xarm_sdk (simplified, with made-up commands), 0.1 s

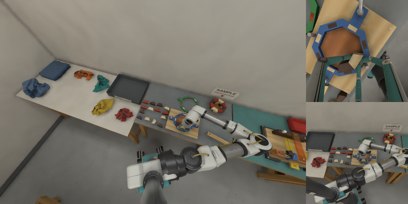R 281 -349 52, 4 -3 -100, -87 49 -5, 29, tips 0 -28 199, 11 13 197, -11 13 197. Base. Camera 51 -24 1044, 49 -9 -87, -19 -98 -1
arm.set_servo_cartesian([281.3, -348.9, 52.3, -177.1, -0.2, -119.5])
arm.set_gripper_position(140)
arm.move_thumb(0.0, -28.1, 199.4)
arm.move_index(10.9, 13.1, 197.0)
arm.move_middle(-11.0, 13.1, 196.8)
base.move(0.0, 0.0, 0.0)

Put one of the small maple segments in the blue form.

arm.set_servo_cartesian([281.5, -349.0, 65.2, -177.1, -0.1, -119.5])
arm.set_gripper_position(158)
arm.move_thumb(0.0, -30.1, 199.4)
arm.move_index(13.9, 14.1, 197.0)
arm.move_middle(-13.4, 13.7, 197.1)
base.move(-0.1, -0.1, 0.0)
